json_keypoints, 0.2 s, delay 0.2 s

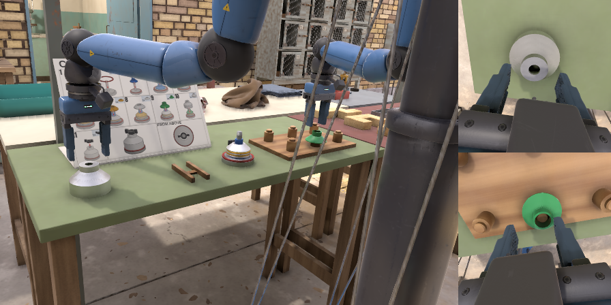R 391 -283 99, 0 1 -100, 0 -100 -1, 52. L 406 424 93, 0 0 -100, 0 -100 0, 64. Base. Camera -408 623 379, 77 -55 -33, -56 -82 6
{"right": {"points": [391.1, -283.8, 218.7, 391.1, -247.1, 98.9, 391.1, -319.2, 98.5]}, "left": {"points": [406.2, 424.2, 213.4, 406.0, 382.3, 93.4, 406.0, 466.2, 93.4]}, "base": [0.0, 0.0, 0.000]}

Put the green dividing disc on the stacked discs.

{"right": {"points": [391.2, -295.8, 213.4, 391.2, -260.1, 93.3, 391.2, -332.3, 93.5]}, "left": {"points": [406.3, 424.4, 213.2, 406.1, 382.5, 93.2, 406.1, 466.4, 93.3]}, "base": [0.0, -0.1, 0.000]}
